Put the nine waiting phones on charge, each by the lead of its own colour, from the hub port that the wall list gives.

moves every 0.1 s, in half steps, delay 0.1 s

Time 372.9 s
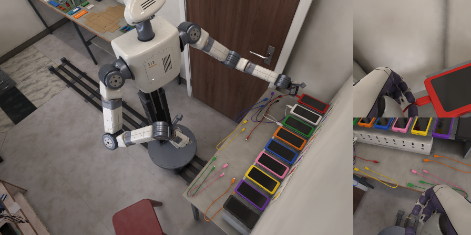C557 R484762395505574567568546443011t517529607i517566608m506543574r490540566l478539560e393755389 L659797474530593477439499421000t517464607i519446609m506456574r490460566l479461560e558743508

Lt501495497i501507496l500500499
Lt503483489i504518487m500500498r500500498l501499498
Lt504473478i506525476m500500497r500500497l501500497
Lt504474480i506524478m500500497l501500497
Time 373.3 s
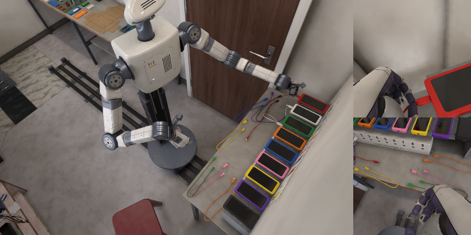C557 R484762395505574567568546443011t517529607i517566608m506543574r490540566l478539560e393755389 L659797474530593477439499421000t518463606i519449608m506456573r490460565l479461559e558743508

Lt504473479i506524477m500500497r500500497
Lt504475481i506523479m500500497r500500497l501500497
Lt503479485i505521483m500500497
L503500499t502483489i504518487m500500497r500500497l500500498
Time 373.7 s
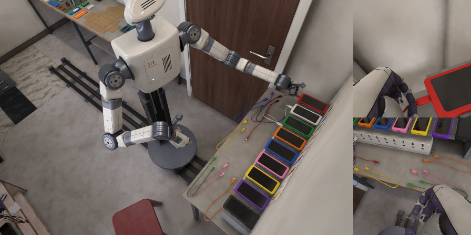C557 R484762395505574567568546443011t517529607i517566608m506543574r490540566l478539560e393755389 L659797474529593477439499421000t518462607i519449609m506456569r490460561l479461555e558743508

L503502499t502484490i504516488m500500497l500500498
Lm500500497r500499497l500500498
L501504498t503481487i505518485m500500497l500499498
Lt503478485i505521483
